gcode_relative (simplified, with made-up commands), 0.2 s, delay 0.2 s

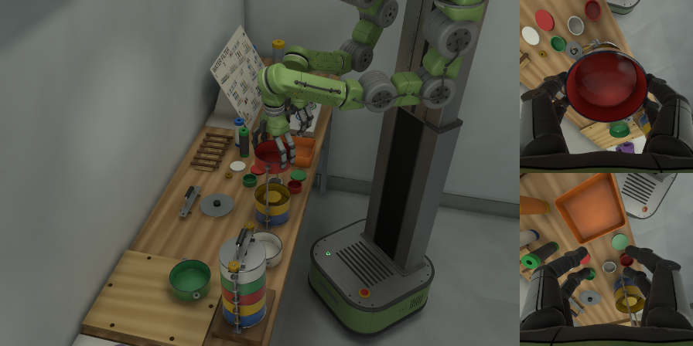R 344 -150 190, 0 0 -100, -39 92 0, 53, tips 18 -34 147, 18 35 146, -18 35 146, -18 -34 146. L 534 24 258, 0 0 -100, -17 99 0, 105, tips 18 61 147, 18 -60 147, -18 -61 146, -18 61 147. Base. Camera 1211 1104 1224, -39 -67 -63, -86 51 -1

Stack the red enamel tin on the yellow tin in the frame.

T2 G91 G1 X-0.3 Y0.3 Z-0.5 A0.0 B0.0 C0.0 S89.5
